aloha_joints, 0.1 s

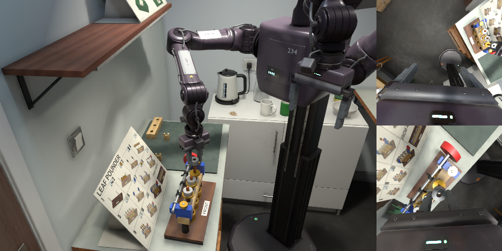R joints 97 27 -115 96 -68 3 75, 477 -110 217, 0 0 -100, -99 12 0, 35. L joints -11 146 29 101 -83 55 126, 431 300 576, 0 0 -100, 0 -100 0, 110. Torso joints 945. Base. Camera 1044 599 930, -52 -68 -52, -78 63 -4
[-0.196, 2.550, 0.508, 1.768, -1.452, 0.956, 2.198, 1.00, 1.685, 0.465, -2.002, 1.670, -1.185, 0.060, 1.316, 0.32, 0.945, 0.000, 0.000, 0.000]

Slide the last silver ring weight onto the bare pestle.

[-0.195, 2.550, 0.508, 1.769, -1.453, 0.956, 2.198, 1.00, 1.663, 0.467, -2.009, 1.667, -1.163, 0.034, 1.312, 0.27, 0.945, 0.000, 0.000, 0.000]
